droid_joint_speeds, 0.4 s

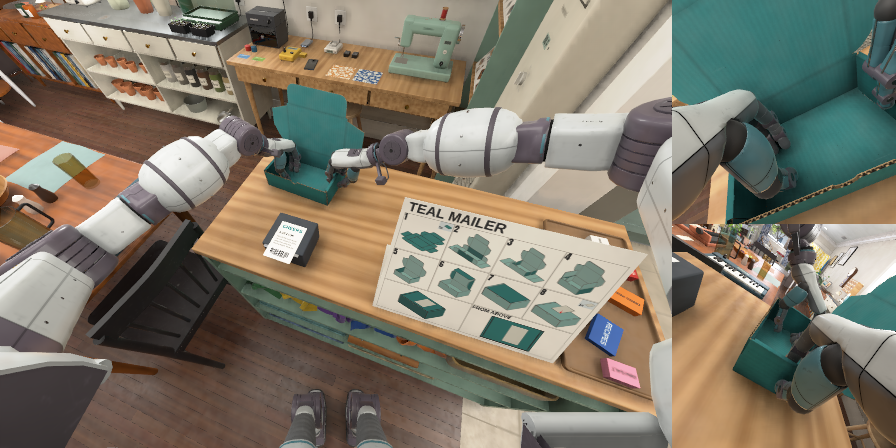R joints 91 39 -111 94 102 -15 -25, 687 -7 41, 11 22 -97, 40 88 25, 0, tips 22 50 150, 26 76 155, 9 58 78. L joints 54 40 -53 89 54 -55 18, 755 161 22, -4 -12 -99, -92 39 -1, 31, tips 22 -32 152, 30 -83 154, 6 -84 152. Torso joints 559. Base. Head 0 56. Camera 105 -1 647, 56 0 -83, 0 -100 0

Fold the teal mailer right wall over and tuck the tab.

[0.26, 0.06, -0.06, 0.17, -0.03, -0.09, 0.22, 0.89, -0.003, -0.039, 0.005, -0.003, 0.033, -0.001, 0.000, -0.008, 0.020, -0.02, 0.00, 0.00, 0.00, 0.00, 0.01, 0.00, 0.86, 0.000, -0.013, -0.001, 0.000, 0.008, 0.000, 0.001, 0.003, -0.001, 0.004, 0.000, 0.000, 0.000, 0.00, 0.00]
